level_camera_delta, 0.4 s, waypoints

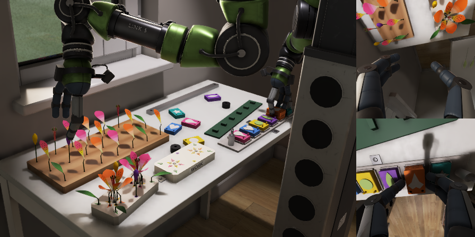R 372 563 1309, 0 100 0, 67 0 74, 42, tips 0 -30 145, 12 29 147, -12 30 147. L -229 387 784, -27 96 5, 46 18 -87, 64, tips 0 41 146, 12 -40 147, -12 -40 147. Base. Camera 608, 2 43 90, 100 -4 0

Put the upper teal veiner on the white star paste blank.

R500501499500500500521t500489500i500510500m500510500 L500500500500500500501t500499500i500500500m500500500 B500500500
